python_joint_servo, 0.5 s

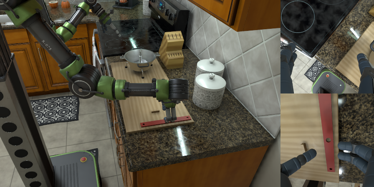R joints 22 25 69 49 -107 81, 586 -315 974, 1 16 -99, -5 -99 -16, 40, tips 0 -29 130, 12 28 130, -12 27 131. L joints 37 0 123 43 -99 92, 476 418 1100, 36 22 -91, 52 -85 0, 126, tips 0 75 145, 12 -74 147, -12 -74 147. Torso joints 779. Base. Camera 263 -1040 1659, 22 78 -58, 96 -27 0
right.servo_j([0.381, 0.434, 1.212, 0.846, -1.863, 1.406])
right.gripper.move(0.040)
right.move_thumb(0.000, -0.029, 0.130)
right.move_index(0.012, 0.028, 0.130)
right.move_middle(-0.012, 0.027, 0.131)
left.servo_j([0.644, 0.004, 2.152, 0.745, -1.735, 1.605])
left.gripper.move(0.126)
left.move_thumb(0.000, 0.075, 0.145)
left.move_index(0.012, -0.074, 0.147)
left.move_middle(-0.012, -0.074, 0.147)
torso.move(0.779)
base.move(0.000, 0.000, 0.000)

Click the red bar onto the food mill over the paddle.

right.servo_j([0.377, 0.435, 1.208, 0.846, -1.858, 1.406])
